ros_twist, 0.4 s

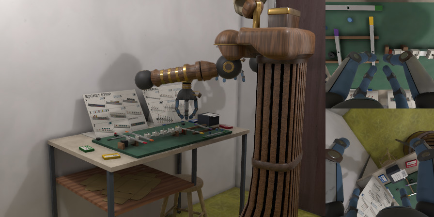R 451 -678 317, 0 0 -100, 0 100 0, 195, tips 0 -110 179, 109 0 179, 0 109 179, -109 0 179. L 482 -52 128, 0 1 -100, -51 86 1, 30, tips 0 24 178, 25 0 179, 0 -25 179, -25 0 179. Base. Camera -612 1918 573, 53 -83 -17, -84 -54 0

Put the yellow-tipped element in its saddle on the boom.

right_twist: {linear: {x: 0.000, y: 0.000, z: 0.000}, angular: {x: 0.00, y: 0.00, z: 0.00}}
right_gripper: {position: 0.195}
right_thumb: {thumb_x: 0.000, thumb_y: 0.000, thumb_z: 0.000}
right_index: {index_x: 0.000, index_y: 0.000, index_z: 0.000}
right_middle: {middle_x: 0.000, middle_y: 0.000, middle_z: 0.000}
right_ring: {ring_x: 0.000, ring_y: 0.000, ring_z: 0.000}
left_twist: {linear: {x: -0.016, y: -0.060, z: -0.022}, angular: {x: 0.00, y: 0.00, z: -0.02}}
left_gripper: {position: 0.030}
left_thumb: {thumb_x: 0.000, thumb_y: 0.000, thumb_z: 0.000}
left_index: {index_x: 0.000, index_y: 0.000, index_z: 0.000}
left_middle: {middle_x: 0.000, middle_y: 0.000, middle_z: 0.000}
left_ring: {ring_x: 0.000, ring_y: 0.000, ring_z: 0.000}
cmd_vel: {linear: {x: 0.000, y: 0.000}, angular: {z: 0.000}}
